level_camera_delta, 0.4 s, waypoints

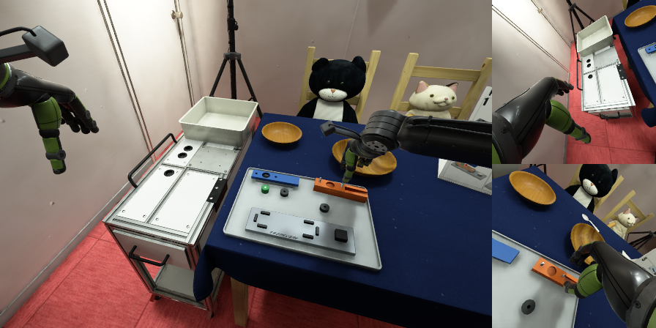R 285 424 481, -2 100 -1, 35 1 94, 42, tips 15 18 124, 24 75 125, 6 75 125, -10 40 66, -22 39 59. L -293 221 322, 0 100 0, 12 0 -99, 96, tips 15 12 123, 21 -106 124, 4 -106 125, -13 -107 122, -28 -104 102. Base. Camera 516, 0 63 77, 100 0 0

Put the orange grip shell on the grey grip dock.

R500555499500499499501t500500500i500500500m500500500r500500499l500500500
